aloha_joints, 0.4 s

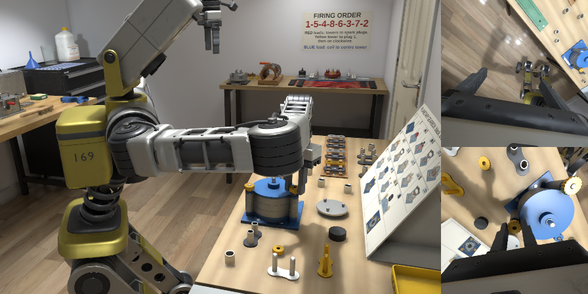R joints 101 42 -97 105 -82 89 -153, 433 -161 927, 0 0 -100, -57 82 0, 27. L joints -10 133 42 84 134 -115 24, 339 340 1229, 0 0 -100, 0 -100 0, 110. Torso joints 343. Base. Camera 54 -972 1366, 21 91 -35, 97 -24 -3
[-0.170, 2.317, 0.732, 1.463, 2.336, -2.011, 0.426, 1.00, 1.764, 0.734, -1.686, 1.826, -1.425, 1.548, -2.663, 0.24, 0.343, 0.000, 0.000, 0.000]

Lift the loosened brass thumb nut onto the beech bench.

[-0.169, 2.315, 0.731, 1.466, 2.336, -2.010, 0.427, 1.00, 1.838, 0.715, -1.675, 1.806, -1.356, 1.592, -2.608, 0.00, 0.343, 0.000, 0.000, 0.000]
